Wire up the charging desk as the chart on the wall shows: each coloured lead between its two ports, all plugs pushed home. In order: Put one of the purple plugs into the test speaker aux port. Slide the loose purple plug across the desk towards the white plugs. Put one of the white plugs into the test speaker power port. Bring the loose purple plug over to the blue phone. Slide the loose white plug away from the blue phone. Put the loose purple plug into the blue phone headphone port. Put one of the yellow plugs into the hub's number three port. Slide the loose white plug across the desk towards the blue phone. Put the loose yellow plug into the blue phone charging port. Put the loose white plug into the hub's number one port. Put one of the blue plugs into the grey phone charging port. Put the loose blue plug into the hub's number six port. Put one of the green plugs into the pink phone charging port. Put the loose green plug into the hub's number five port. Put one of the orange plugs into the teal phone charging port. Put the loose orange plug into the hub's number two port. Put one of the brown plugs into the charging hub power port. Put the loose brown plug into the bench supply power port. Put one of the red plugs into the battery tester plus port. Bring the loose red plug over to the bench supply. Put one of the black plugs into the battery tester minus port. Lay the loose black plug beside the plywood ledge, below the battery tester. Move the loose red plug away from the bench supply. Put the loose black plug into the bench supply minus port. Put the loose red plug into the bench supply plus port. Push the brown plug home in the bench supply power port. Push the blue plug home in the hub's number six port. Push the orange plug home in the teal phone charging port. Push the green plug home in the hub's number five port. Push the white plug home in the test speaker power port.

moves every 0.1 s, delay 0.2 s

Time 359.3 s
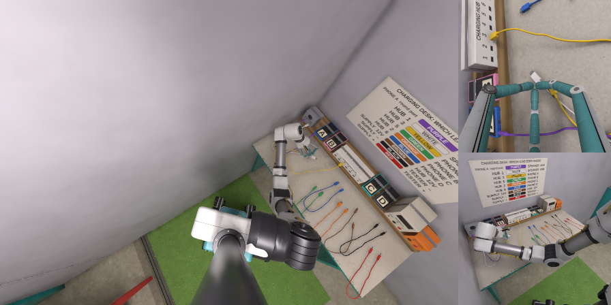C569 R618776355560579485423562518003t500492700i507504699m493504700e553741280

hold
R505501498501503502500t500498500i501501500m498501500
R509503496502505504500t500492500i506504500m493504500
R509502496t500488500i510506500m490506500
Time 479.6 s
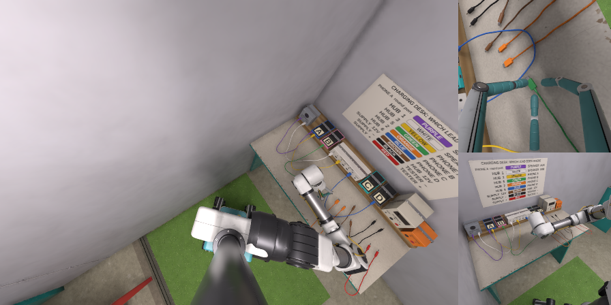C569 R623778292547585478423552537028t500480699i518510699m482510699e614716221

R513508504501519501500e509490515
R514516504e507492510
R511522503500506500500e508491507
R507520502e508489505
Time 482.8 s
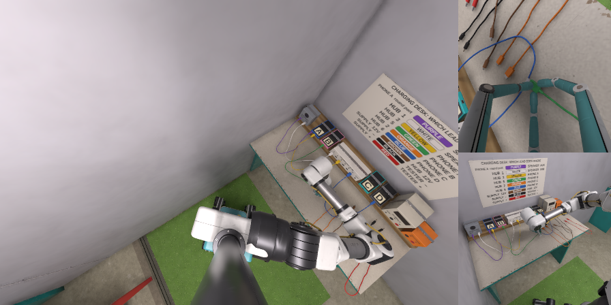C569 R629779293540586468434551555012t500491698i513505699m487506699e625701230

R502462502500487501500
R507465508500481502500
R513469515500478502500
R519479521500477502500
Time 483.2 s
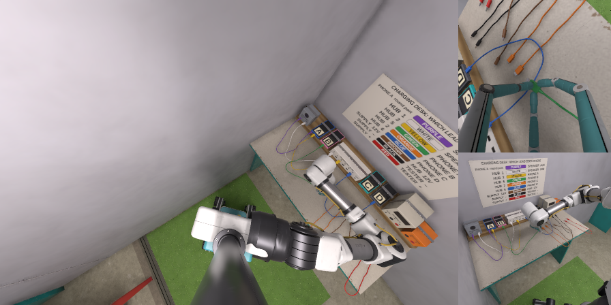C569 R630767294543586473427551546012t500491698i513505699m487506699e630690229

R523486525500476502500
R525491527500476502500
R526492527500476502500
R525493527500476502500
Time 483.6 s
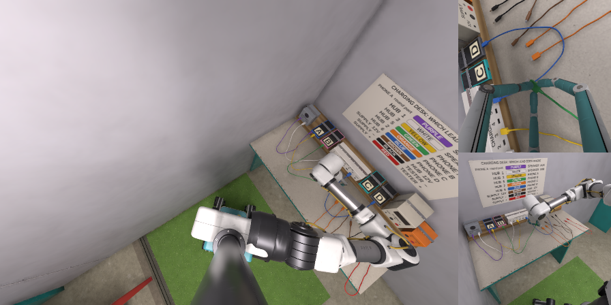C569 R637761303546587485416549525012t500491698i513505699m487506699e632684228

R526493528501476502500
R526493528501476502500
R526493528501476502500
R526493528501476502500
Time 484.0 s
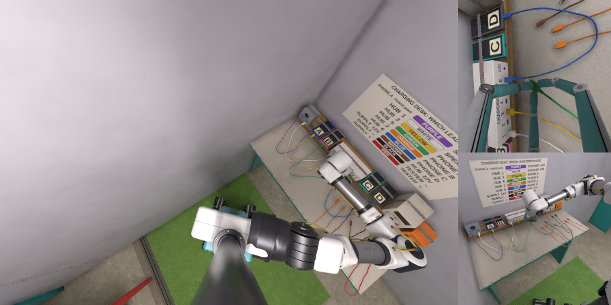C569 R646759313546589497411546501012t500491698i513505699m487506699e633679227

R527493527501476502500
R528494526501476502500
R529495525501476502500
R531498523501476502500
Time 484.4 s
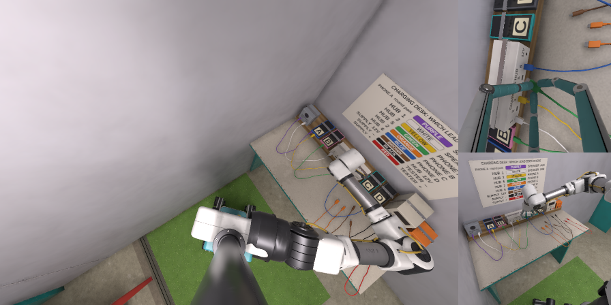C569 R655756323543590510413544476012t500491698i513505699m487506699e633675227

R531500521501477502500
R523501514501484501500
hold
hold
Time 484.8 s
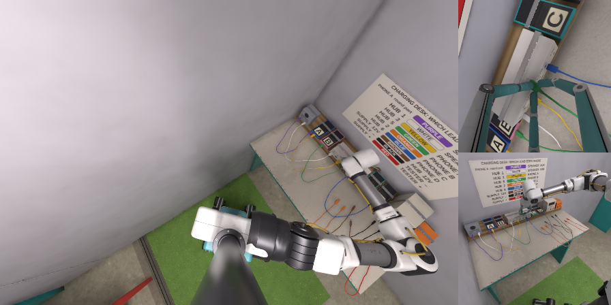C569 R665756331536591520421541455012t500491698i513505699m487506699e634674226

hold
hold
hold
hold
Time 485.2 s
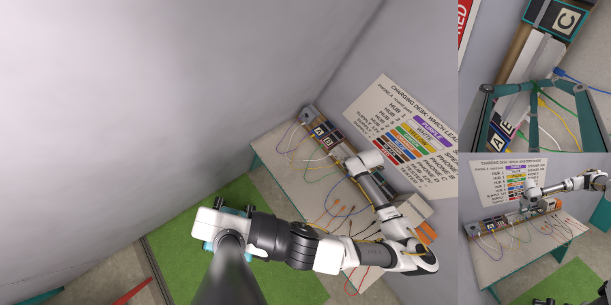C569 R666756332536591522422542454012t500491698i513505699m487506699e634673226

R496504498500499500500
R494508497500498499500
R494511496500497499500
R495511497
R497508498
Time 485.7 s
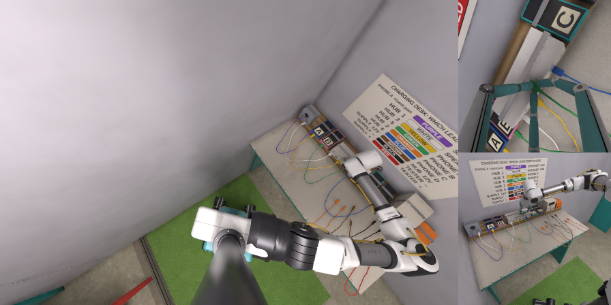C569 R665758331536591522423542452012t500491698i513505699m487506699e633673226

R497506499
R497503498t500498500i497501499m503500499
R495503497t500495501i500502500m500502500
R494504496t500490501i504505500m496505500
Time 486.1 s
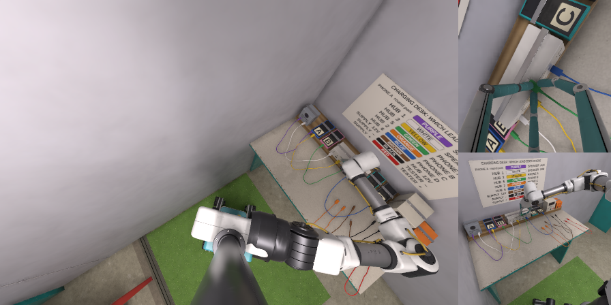C569 R664760331536590523424543451012t500490698i513505699m487505699e634674226

R494504496501500499500t500490501i505505500m495505500
R495505497503500495500t500492501i504504500
R497505497506500490500t500495501m498501501
R496505497508500486500
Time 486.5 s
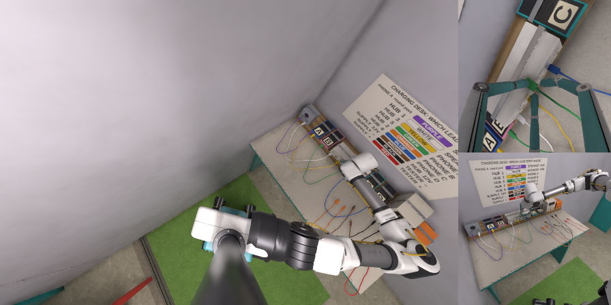C569 R663761330537590524424544452028t500479699i518510699m482510699e634673225

R496505498509500485500t500499500i500499500
R495506498510499485500t500501500
R496506499510499486500t500503500
R496504498507499490500
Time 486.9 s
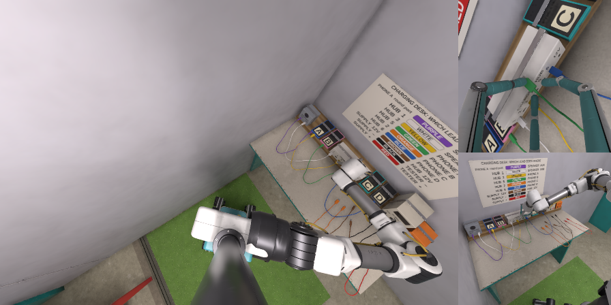C569 R663762330551580532433560457031t500477700i518510699m482511700e633673222

R497502499t500503500
R498501500
Rt500502499
hold
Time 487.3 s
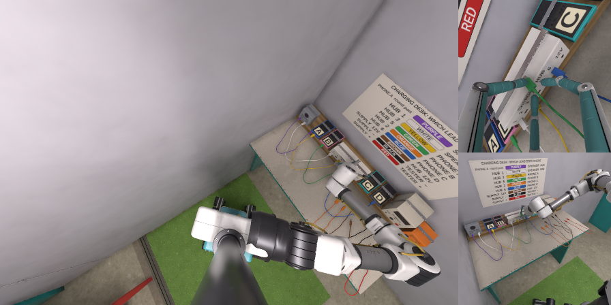C569 R663763331558573537439568460029t500479700i518510699m482511700e633674222

hold
R498503499503501494500t500501500i496498501m505497500
R497505498507501489500t500501500i496498500
R496507498510500485500t500499500i495498500m505497500
R497506498511500483500t500501500i495498500m505497500
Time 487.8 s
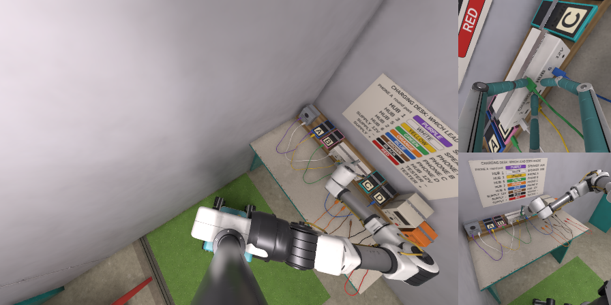C569 R663763331561569538442572463024t500479700i515508700m485508700e633676221

R496507499511500483500t500501500i496498500m505497500
R496506499511500483500t500501500i496497500m505497500e490531496
R497505499508500488500i495497500m505497500
Rm505497500
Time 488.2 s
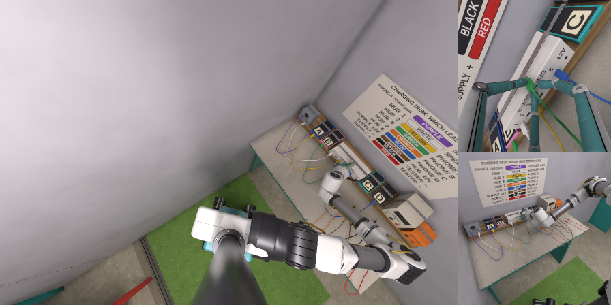C569 R663764331573552546457586472016t500478700i510506700m491505700e630685221

Ri495498500m505497500
Ri495497500
R499499499t500504499i497498499m504498498
R498498499t500508498i492496496m510494495
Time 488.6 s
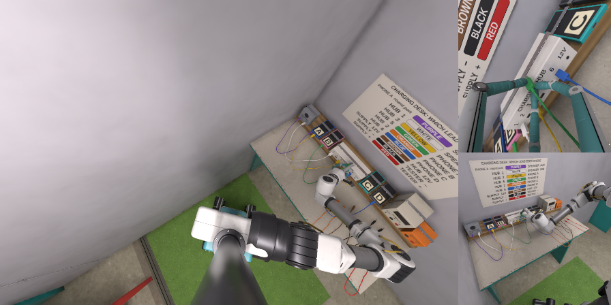C569 R663764331575546548461589476010t500478700i506503700m495503701e629689220

R491497494501500498500i492496495
R483500488503500495500t500507498i491496496m510495496
R479512482505500492500
R480525479506500490500t500507498i490496496m511495496
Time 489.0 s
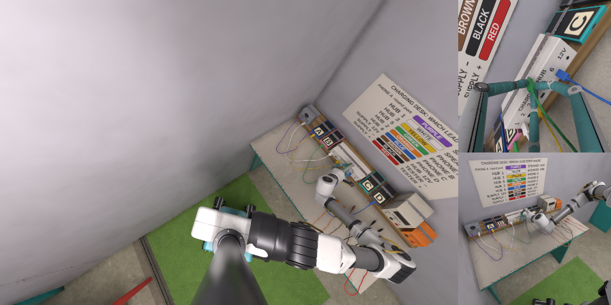C569 R661764329576544548463590477005t500482699i505501699m496501699e629689219

R488532482506500491500t500507498i489495496m512494495
R495529487505500493500t500508498i487494495m513493494
R499519493t500509497i486493494m515492493
R499510497501500498500t500510497i485493494m516492493
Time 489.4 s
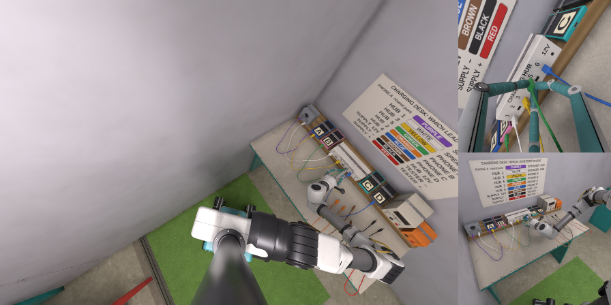C569 R657771324580533550472594483004t500483699i505501699m497501699e625698218

R499503499t500511497i483492493m518491492
Rt500512496i483492492
hold
hold
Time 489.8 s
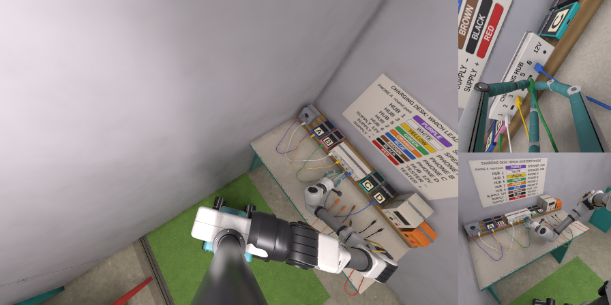C569 R657774323580531551474595484003t500484698i505501699m497501699e624700218

hold
R503502500502495498500t500514495i479489490m522488489
R506505501503491496500t500517494i475487488m525486487
R508507501504489495500t500518494i474487487m527486486
R507507501503491497500t500519493i473486486m528485485
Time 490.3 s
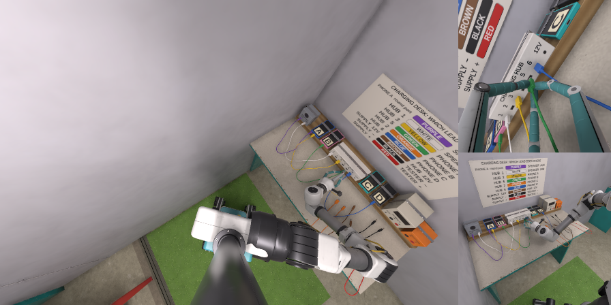C569 R658774323579530553475595484003t500484698i505501699m497501699e624699217

R505505501t500520493i472485485m529484484
Rt500521492i471485484m530484483
Rt500522492i469484483m531483482
Rt500523491i468483482m532482481
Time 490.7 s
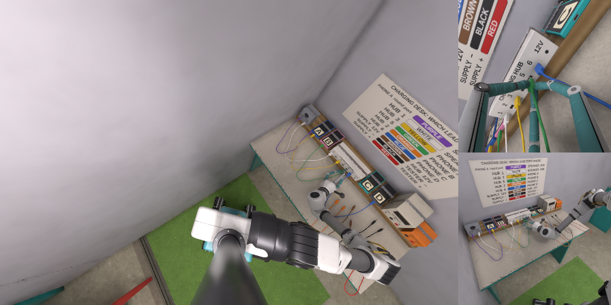C569 R660776325575525561480597485002t500485698i504501699m497501699e624698217

Rt500524491i467483481m534481480
Rt500525490i466482480m535481479
R499501500501499499500t500526490i465481479m536480478
R500501500502499499500t500526489
R501501501i464481479
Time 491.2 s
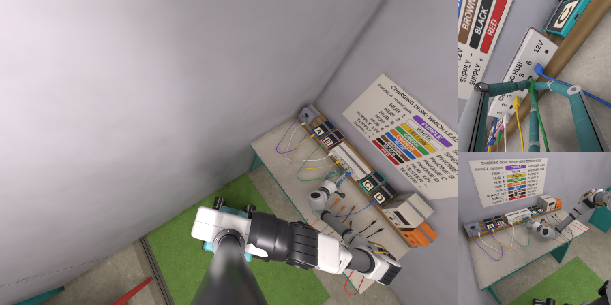C569 R660776325575525561480597485002t500485697i504501699m498501699e624698217

hold
R502501501
R502501501
R502501501
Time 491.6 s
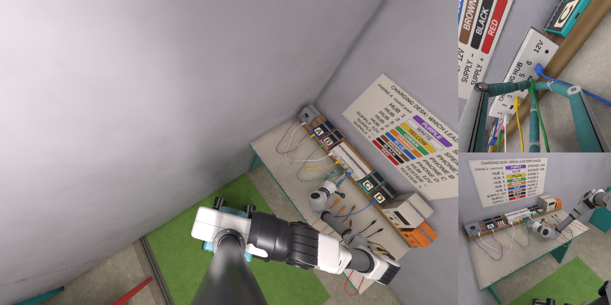C569 R661776325575524562480597486001t500486697i504501699m498501699e624699217

R502500502
R504499503
R505499503t500525490
R506499504
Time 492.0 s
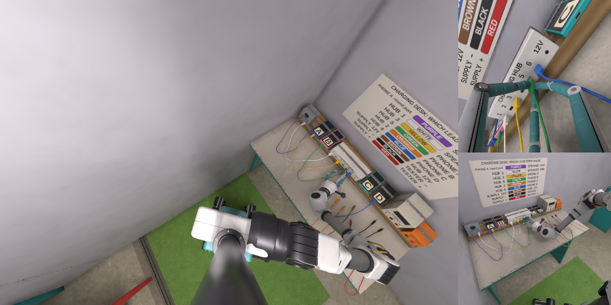C569 R662776326575524562481597486001t500486697i504501699m498501699e624699217

R507499504
R508499505
R508499505
R509499505
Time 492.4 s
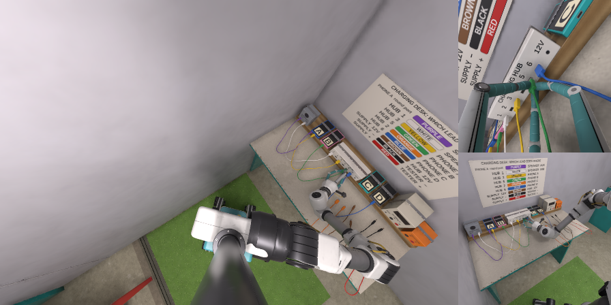C569 R663776327574524562480597486001t500487696i504502699m498502699e625699218

R509500505m536478477
R510500505
Rt500522492
R509499504t500520493i466479479m534478478
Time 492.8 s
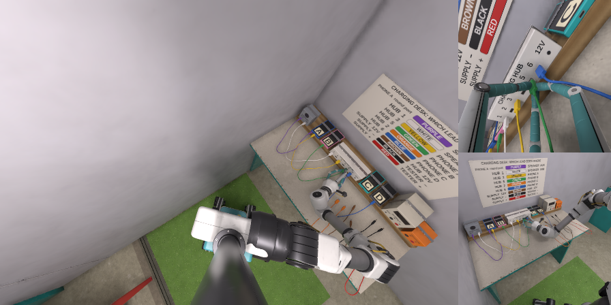C569 R664776327574524562480597486001t500489695i504503699m498503699e625699218

Rt500519494i467480480m533479479
Rt500520493i466479479m534478478
Rt500522492i465479478m536477477
R505500503m535478477
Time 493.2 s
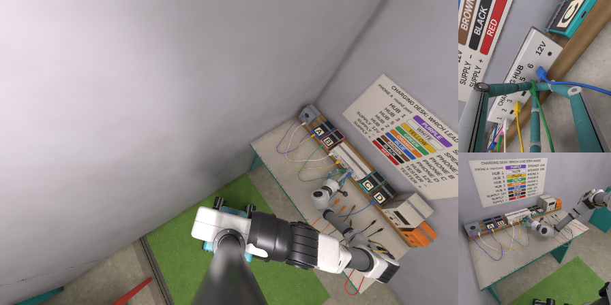C569 R665776328574524562480597486001t500489695i504503699m498503699e626699218

R503500501t500515496i475485486m525484485
R500500499t500502501i496497495m503496495
R497500498t500493504i511505500m487505500
R493501496t500492504i514507501m486506501
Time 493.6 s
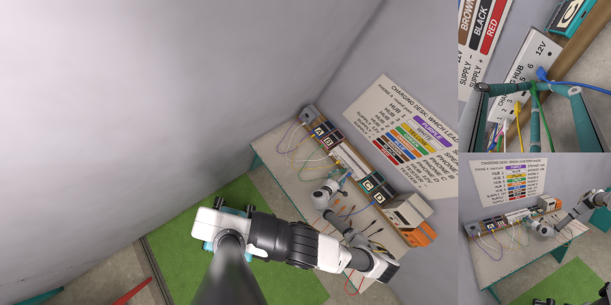C569 R665775327575524562481597486002t500488696i504504699m497504699e626699218

R485500491t500493503i515507502m487506502
R477498486499501501500t500497501i510505501m495503501
R474491485496504504500t500500499i503502501
R474484486493507508500t500501499i498499500
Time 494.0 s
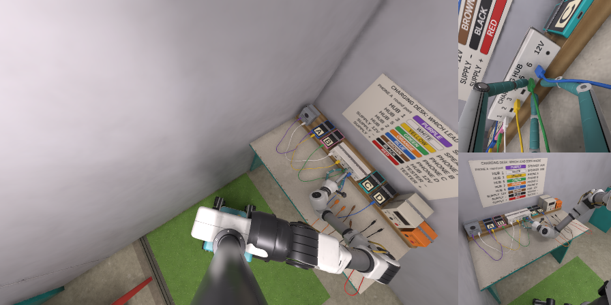C569 R660775325575524562480597486029t500479700i520511700m483510700e624698216

R479475490490509511500
R484471493489509512500i497498499
R490478496492506509500
R494488498
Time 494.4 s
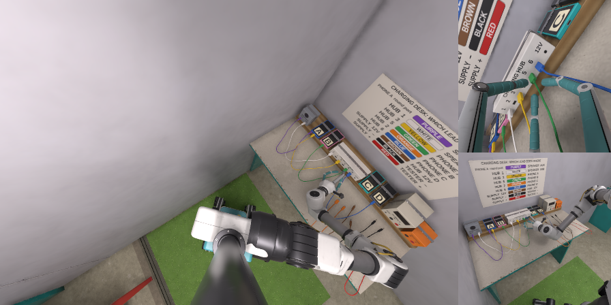C569 R654770320576538552468593479027t500480699i518510700m483510700e627691216

hold
hold
R499500500500501500500
hold
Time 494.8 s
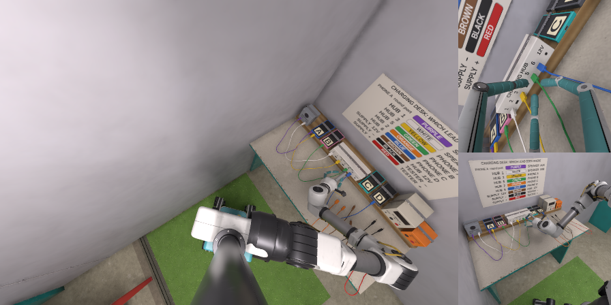C569 R652767320576543549464590477027t500480699i517510699m483510700e629687216

hold
R499500499
R498497494499499501500
R495493486497499504500
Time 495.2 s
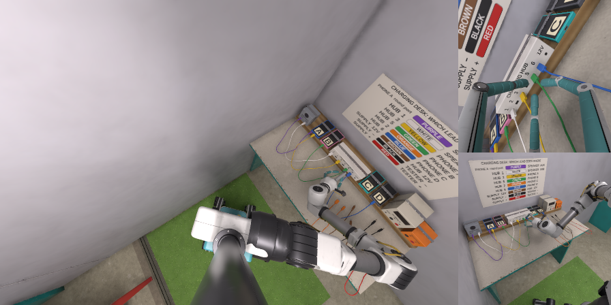C569 R652767320576543548463590477027t500480699i517510699m483510700e628688216

R491489473494498508500
R486486460492498512500i501500500
R483486450490498515500
R481489444489498516500
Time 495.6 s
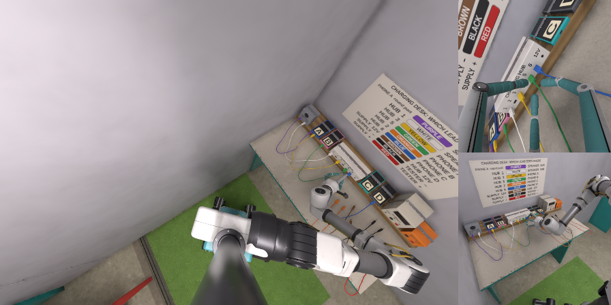C569 R650764313572551547457586472027t500480699i517510699m483510700e632673216

R481493441488498517500
R481497440487498517500e491405521
R482499441487498517500
R483503443488498517500
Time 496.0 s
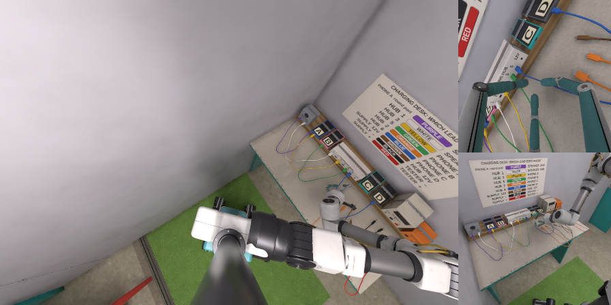C569 R643763293559569542444572460027t500480699i518510699m483510700e633640222

R485505450489498515500
R488507460491498512500
R491506473494499509500
R495504485
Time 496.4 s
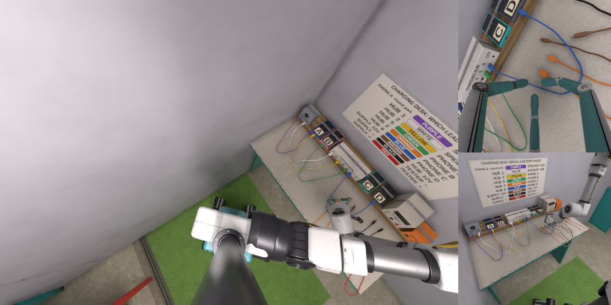C569 R638765276545583534434556450027t500480699i518510699m483510700e629623225

hold
hold
hold
hold
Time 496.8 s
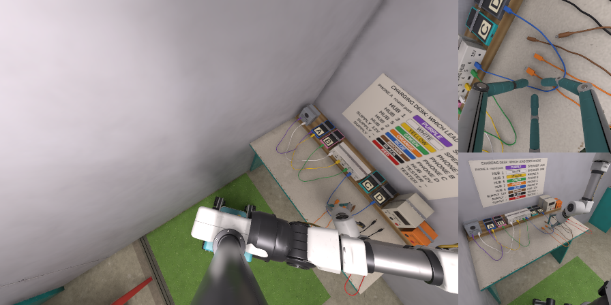C569 R637766272541586531432552449027t500480699i518510699m483510700e628620225

hold
hold
R499501501
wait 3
R506506500500499499500t500502500i498499500m502499499
R516513500501498498500t500503499i496498499m505497498
R528521500502497497500t500504499i495498499m506496498
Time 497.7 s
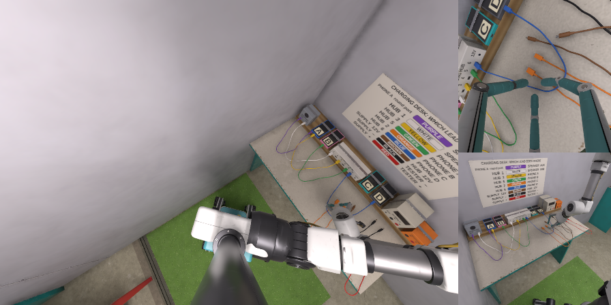C569 R637766272541586531432552448027t500480699i518510699m483510700e628621225

R537528500502496497500t500501500i499500500m501500500
R542532500502496497500t500502500i497499500m502499500
R541534500t500498501i502501501m497502501
R530532500
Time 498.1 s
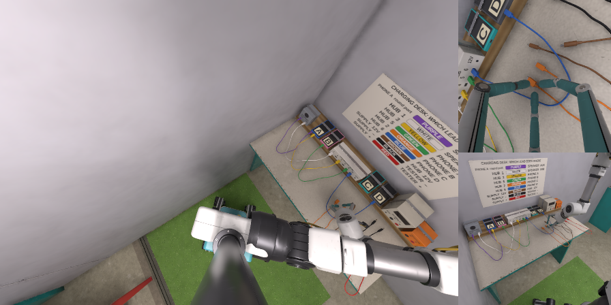C569 R648774273542584535435555447019t500483699i514508699m487508698e630629222

R517529500
R506521500
R501514500t500503500i498499500m501499500
R499507500t500505500i496498500m503498500
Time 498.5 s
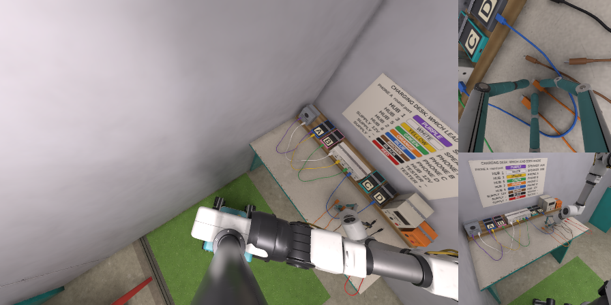C569 R656784273543583536437556446023t500482699i516509699m485509699e632639219

R499505500t500505500m503499501
Rt500505500i496500501m503500501
R499505501i496500501m503500501
Rt500502499i497501499m503501499
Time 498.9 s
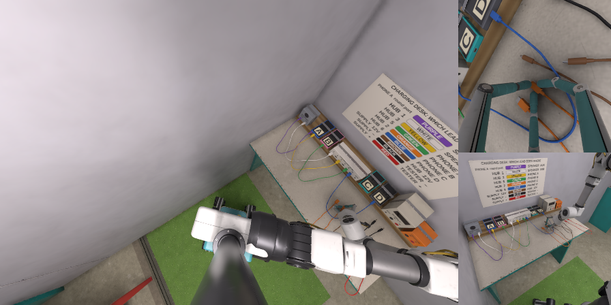C569 R657785273543583536437556446012t500488699i512504699m488504699e633640219

R499504501t500502499i496501499m504501499
R500502501
R499499501
R499496500
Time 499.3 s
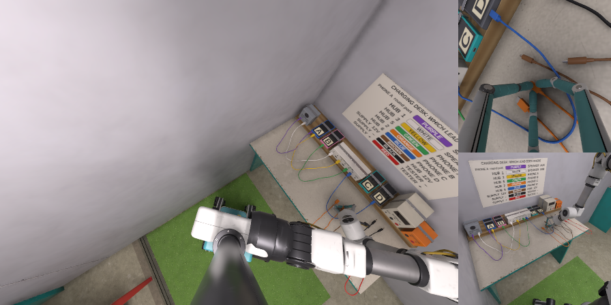C569 R657785273543583536437556446009t500491699i511503698m489503698e633641219

R499492500
R499486500
R499481501
R498485501
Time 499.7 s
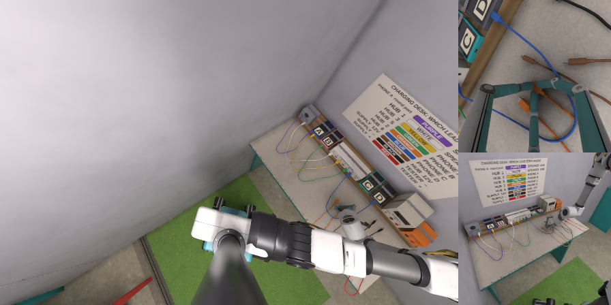C569 R657783273543583536437556446009t500491698i511505699m489505699e632638219

R498492500
hold
hold
R499500500
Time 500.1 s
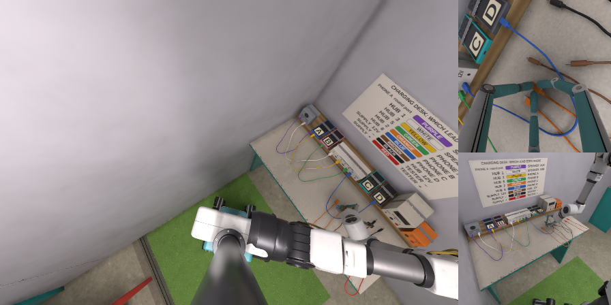C569 R657780273543583536436556446009t500491698i511505699m489505699e631634220

R499499500
hold
hold
hold
R499489501
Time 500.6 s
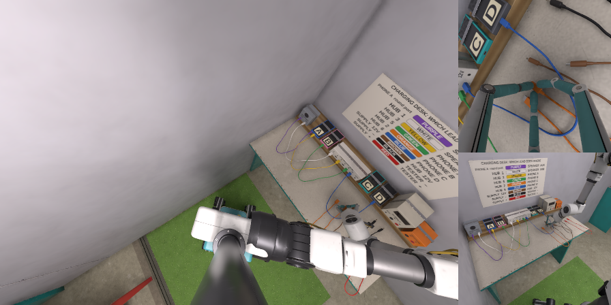C569 R657779273543583536437556446009t500491698i511505699m489505699e631634220

R502478503500501500500
R511470514500502501500
R522470526499504502500
R533478538498505504500
R540486544497506504500
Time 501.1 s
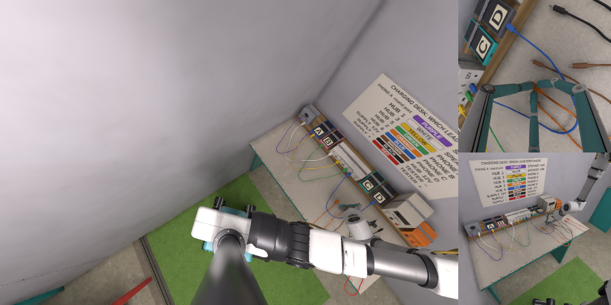C569 R659773275543583535436555447009t500491698i511505699m489505699e629626222

R544493547497506504500
R545496547497506504500
R546499544498506504500
R543500538498505504500
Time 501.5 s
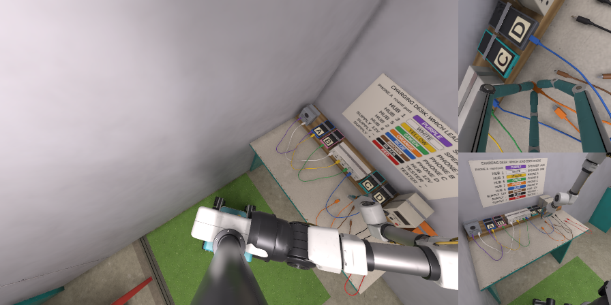C569 R672768289541586529430550450009t500491698i511505699m489505699e630624233

R530501525499504502500
R516500513
hold
hold
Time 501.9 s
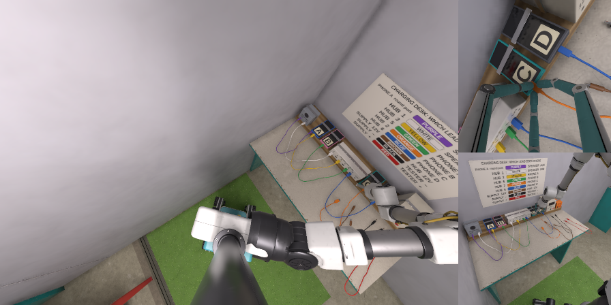C569 R685768300539589525425546453009t500491698i511505699m489505699e630626244

hold
R498500499500500500500
hold
hold
